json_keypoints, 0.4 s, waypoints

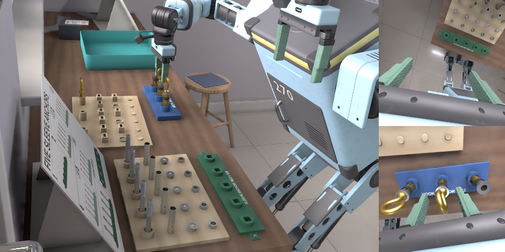R 363 -425 116, 0 0 -100, -2 -100 0, 54. L 368 278 419, 0 0 -100, 0 -100 0, 110. Base. Camera 907 907 689, -40 -79 -47, -91 41 9
{"right": {"points": [362.9, -425.2, 235.5, 363.5, -387.5, 115.7, 362.0, -461.8, 115.4]}, "left": {"points": [367.5, 278.1, 538.7, 367.7, 213.1, 418.7, 367.5, 343.1, 418.8]}, "base": [0.0, 0.0, 0.000]}

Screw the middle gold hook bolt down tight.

{"right": {"points": [362.1, -424.5, 234.7, 369.6, -417.8, 114.7, 355.1, -431.8, 114.7]}, "base": [-0.1, 0.0, 0.000]}
